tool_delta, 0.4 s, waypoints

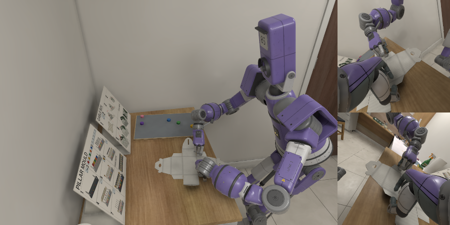R 156 934 1015, -1 100 -9, -9 -9 -99, 10, tips 18 29 106, 17 65 108, 6 44 74, -10 41 66. L 154 938 848, 0 100 9, 5 9 -99, 11, tips 17 -28 106, 18 -65 107, 6 -44 74, -10 -40 66. Base. Camera 948, -2 54 84, 100 3 0

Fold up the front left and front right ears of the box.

R501505504500500500499t500501500i500500500m500500500r500500500 L500495503500500500501t501499500i500500500m500500500r500500499 B500500500
